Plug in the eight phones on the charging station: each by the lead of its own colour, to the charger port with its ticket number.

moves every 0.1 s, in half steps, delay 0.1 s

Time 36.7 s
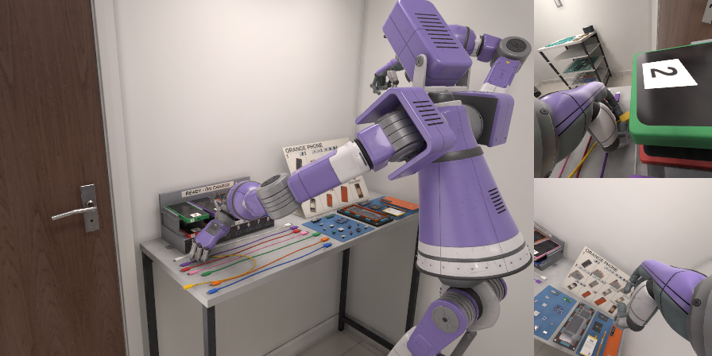C516 R607527619500600500437500577012t517528606i517566608m506543574r490540566e693492578 L447648530470594516546499589003t517466606i518439607m507456571r490459563e508580483

Lt501490496m500500497
Li502510495m500500497r500500497
Lm500500497
Lm500500497r500499497
hold
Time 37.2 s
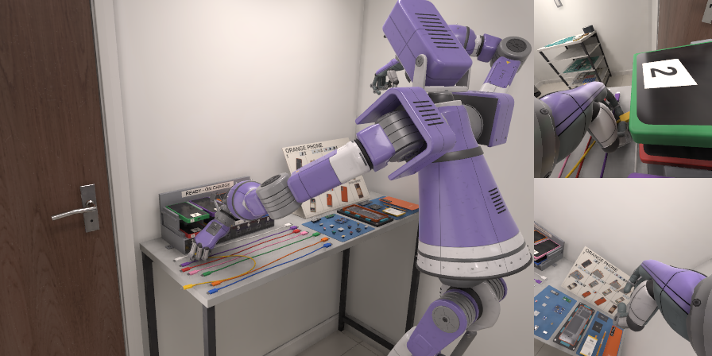C516 R607527619500600500437500577012t517528606i517566608m506543574r490540566e693492578 L447648530470594516546499589003t517466606i519439607m507456566r490459559e508580483

Lm500499498r500499498
hold
L500494500502504501500m500499498r500499499
L501484498502510501500
L501480498500520500500t502492496i501509496r500499499
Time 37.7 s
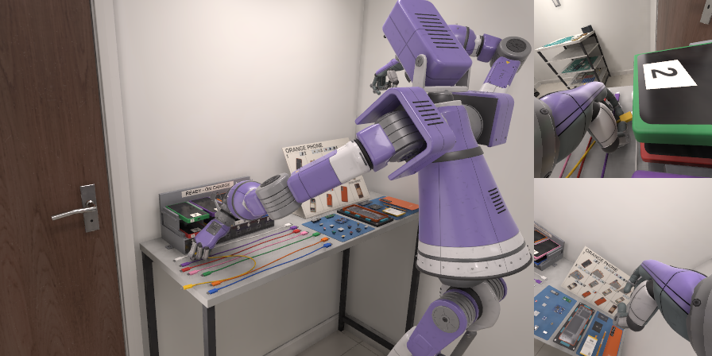C516 R607527620500600500437500577012t517528606i517566608m506543574r490540566e693492578 L447647530471594518549498587003t517465606i519439607m507455563r490458556e507579480

L501486498500530500500t501496498i500505498
L501492498500536500500
L500494500500536500500t501496498e491480459
L498494499500534500500
L497492501500532500500
